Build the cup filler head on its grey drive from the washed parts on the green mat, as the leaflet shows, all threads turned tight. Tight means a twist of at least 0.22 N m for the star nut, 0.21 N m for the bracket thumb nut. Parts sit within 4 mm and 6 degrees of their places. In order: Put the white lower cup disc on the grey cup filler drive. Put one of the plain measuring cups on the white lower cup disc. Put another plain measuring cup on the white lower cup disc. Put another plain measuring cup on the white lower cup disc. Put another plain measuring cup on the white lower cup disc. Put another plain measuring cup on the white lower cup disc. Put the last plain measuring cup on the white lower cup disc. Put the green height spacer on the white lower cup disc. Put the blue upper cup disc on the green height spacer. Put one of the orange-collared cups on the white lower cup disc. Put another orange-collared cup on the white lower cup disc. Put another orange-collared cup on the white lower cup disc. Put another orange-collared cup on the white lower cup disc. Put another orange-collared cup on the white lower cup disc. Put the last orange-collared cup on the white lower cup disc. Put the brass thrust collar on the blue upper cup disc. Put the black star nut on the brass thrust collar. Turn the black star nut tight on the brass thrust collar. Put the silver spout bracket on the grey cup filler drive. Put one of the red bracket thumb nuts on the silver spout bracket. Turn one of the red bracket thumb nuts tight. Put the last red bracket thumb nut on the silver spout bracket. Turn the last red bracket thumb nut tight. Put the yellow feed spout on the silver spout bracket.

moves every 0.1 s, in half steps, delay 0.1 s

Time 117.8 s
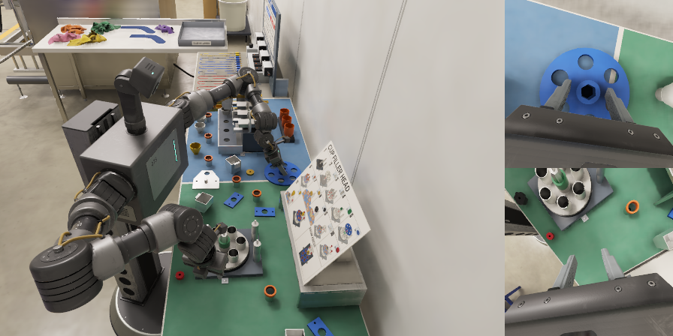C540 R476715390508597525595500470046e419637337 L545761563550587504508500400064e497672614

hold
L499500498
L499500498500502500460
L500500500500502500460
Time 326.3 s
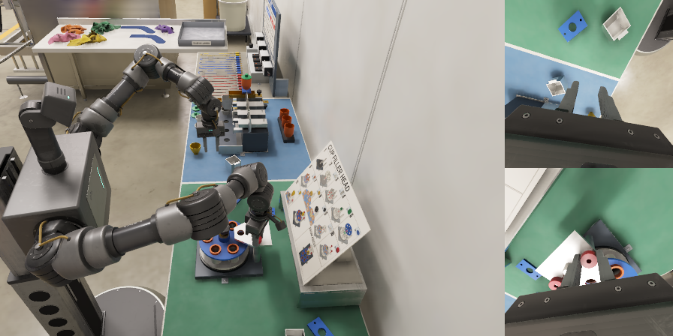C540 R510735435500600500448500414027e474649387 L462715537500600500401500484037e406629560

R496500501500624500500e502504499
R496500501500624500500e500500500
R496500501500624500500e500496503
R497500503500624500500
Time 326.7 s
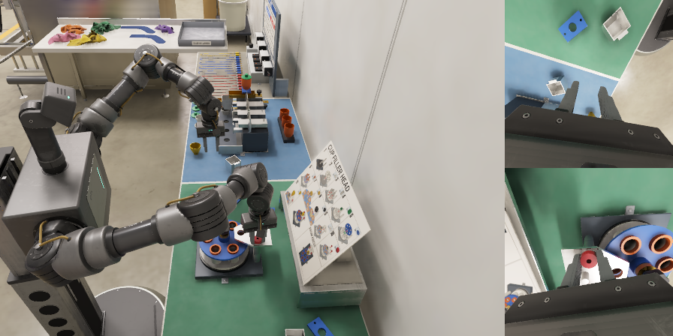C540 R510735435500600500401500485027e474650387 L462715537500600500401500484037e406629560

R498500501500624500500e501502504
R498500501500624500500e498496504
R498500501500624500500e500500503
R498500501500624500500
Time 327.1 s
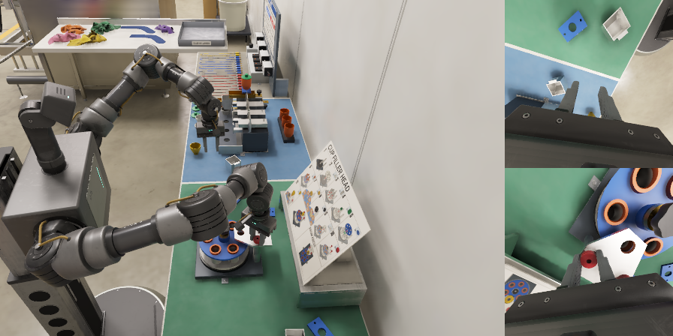C540 R510735435500600500425500566027e474650387 L462715537500600500401500484037e406629560

R498500501500620500500e501504502
R498500501500586500500
R498500501500540500500
hold
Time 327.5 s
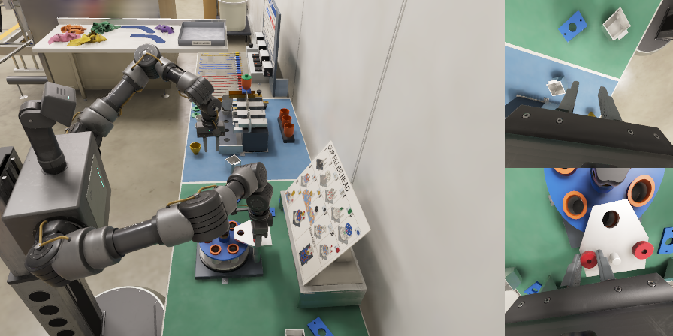C540 R510735435500600500496500600027e475651387 L462715537500600500401500484037e406629560

hold
R500500500500500500510
hold
hold
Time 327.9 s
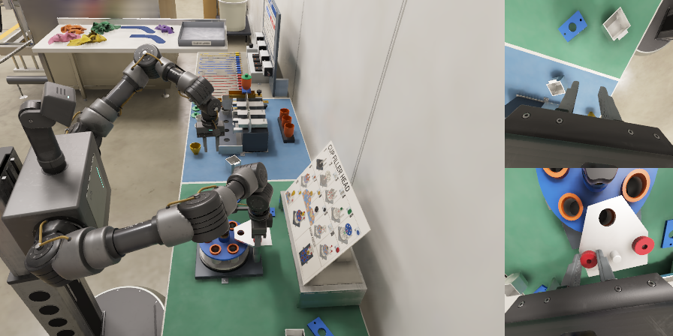C540 R510735435500600500497500600027e475651387 L462715537500600500401500484037e406629560

hold
R500500500500496500500
R500498500500460500500
R500498500500414500500
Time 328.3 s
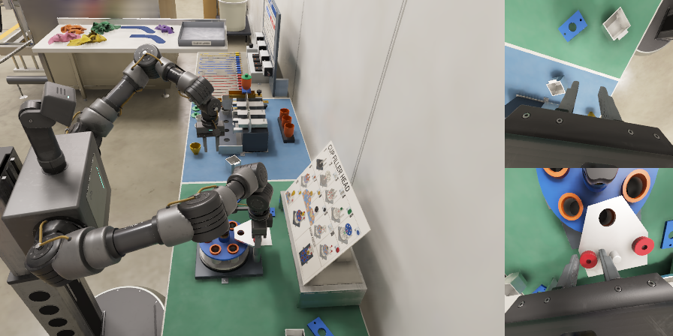C540 R510735435500600500494500600037e475651387 L462715538500600500401500484037e406629560

R500498500500386500500
R498500501500376500500e488470510
R498500501500376500500
R499498498500376500500e492482507
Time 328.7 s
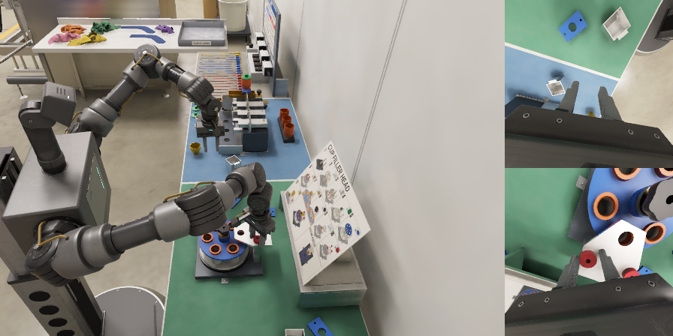C540 R510735436500600500418500558037e473645389 L462715538500600500401500484037e406629560

R499498498500376500500e500498500
R500500500500376500500
R502502499500378500500e500498503
R500500500500376500500e500502500
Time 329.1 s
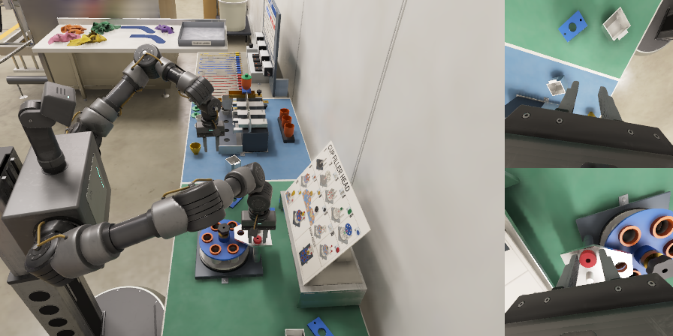C540 R510735435500600500401500486037e472645389 L462715537500600500401500484037e406629560

R500500500500376500500e502504499
R500500500500376500500
R500500500500376500500e500500500
R500498500500376500500e500502497
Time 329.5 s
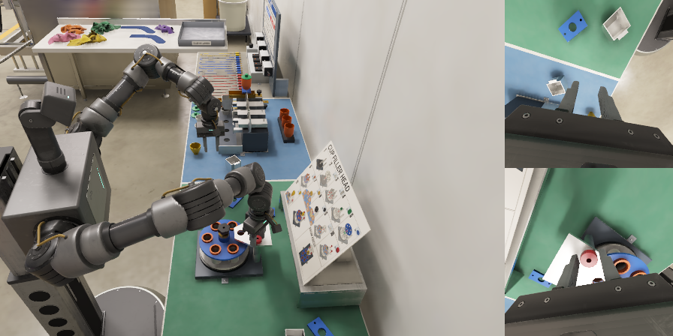C540 R510735435500600500447500415037e472644389 L462715537500600500401500484037e406629560

R500500500500374500500e502506496
R500500500500376500500
R500500500500378500500e500500497
R500498500500378500500e502502496
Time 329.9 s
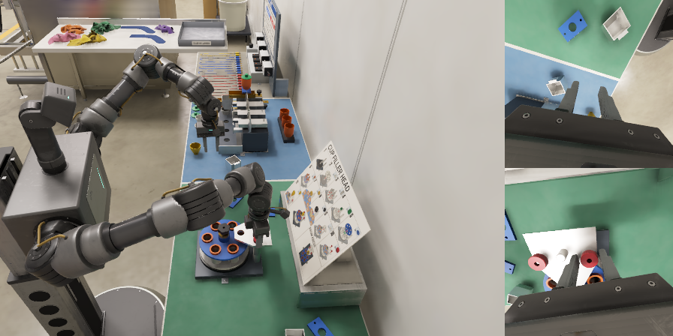C540 R510735435500600500541500409037e472644390 L462715538500600500401500484037e406629560

R499500498500378500500e502502496
R500500500500378500500e499498498
R500500500500374500500e499498498
R500500500500374500500e502502499
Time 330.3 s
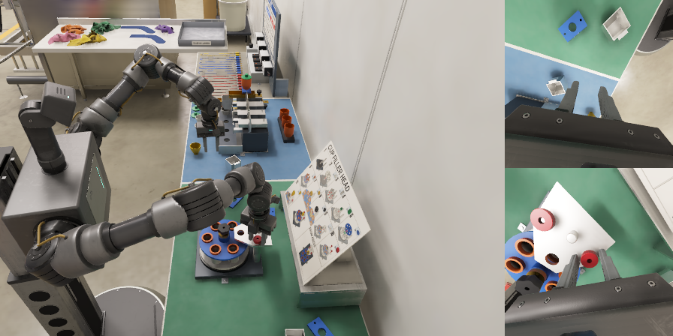C540 R510735435500600500596500473037e472644389 L462715537500600500401500484037e406629560

R500500500500376500500e500500500
R500500500501376502500e500500500
R500498500500378500500
R500498500500380500463
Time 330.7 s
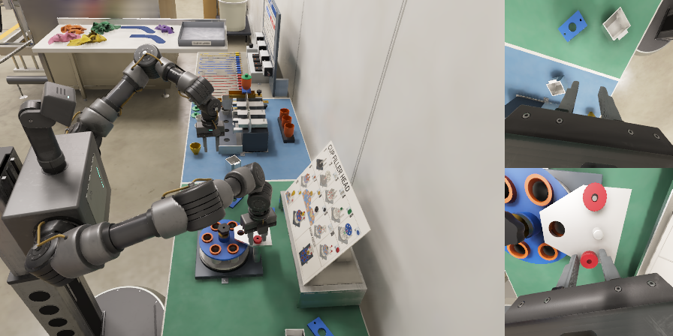C540 R510735436500600500588500547037e472644389 L462715537500600500401500484037e406629560

R497498500500416500500
R499500498500462500500
hold
R500500500500502500500
